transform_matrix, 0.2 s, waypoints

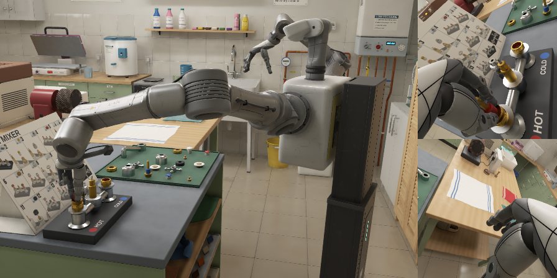R 445 -401 1238, 0 0 -100, 100 0 0, 104, tips 9 -10 133, 25 112 135, 7 113 135, -11 113 131. L 497 657 987, 4 -4 -100, -87 50 -6, 8, tips 17 -39 134, 26 -64 135, 7 -63 135, -11 -47 60. Base. Camera -352 1361 1464, 49 -82 -28, -86 -52 2
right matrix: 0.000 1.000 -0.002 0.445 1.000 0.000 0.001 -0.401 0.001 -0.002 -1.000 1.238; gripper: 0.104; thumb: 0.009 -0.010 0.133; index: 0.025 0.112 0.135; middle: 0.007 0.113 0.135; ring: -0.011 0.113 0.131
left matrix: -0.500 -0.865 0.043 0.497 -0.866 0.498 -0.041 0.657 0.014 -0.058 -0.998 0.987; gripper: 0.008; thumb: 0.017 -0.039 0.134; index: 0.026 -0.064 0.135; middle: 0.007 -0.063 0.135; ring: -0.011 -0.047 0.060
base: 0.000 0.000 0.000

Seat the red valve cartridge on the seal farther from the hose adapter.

right matrix: 0.000 1.000 -0.001 0.445 1.000 0.000 0.001 -0.400 0.001 -0.001 -1.000 1.238
left matrix: -0.701 -0.713 0.023 0.498 -0.713 0.699 -0.045 0.657 0.016 -0.048 -0.999 0.978; gripper: 0.000; thumb: 0.013 -0.060 0.126; index: 0.023 -0.051 0.130; middle: 0.006 -0.054 0.131; ring: -0.011 -0.046 0.060
